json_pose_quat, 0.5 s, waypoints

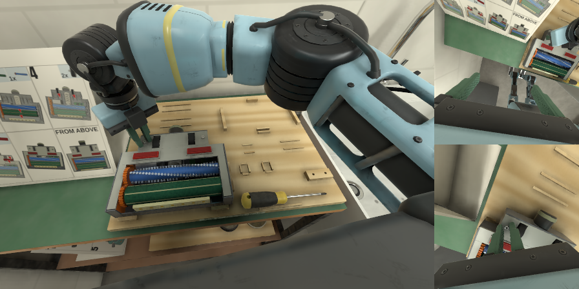R 509 112 78, -1 1 -100, 55 -84 -2, 14. L 357 278 311, 0 0 -100, 0 -100 0, 110. Base. Head -12 52. Camera 199 -16 410, 60 -13 -79, -21 -98 0
{"right": {"position": [0.509, 0.112, 0.078], "rotation": [0.009, -0.958, -0.285, 0.005], "gripper": 0.014}, "left": {"position": [0.357, 0.278, 0.311], "rotation": [0.000, 1.000, 0.000, 0.000], "gripper": 0.110}, "base": [0.000, 0.000, 0.000], "head": [-0.210, 0.907]}

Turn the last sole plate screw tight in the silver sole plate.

{"right": {"rotation": [0.008, -0.999, -0.033, 0.008], "gripper": 0.000}}
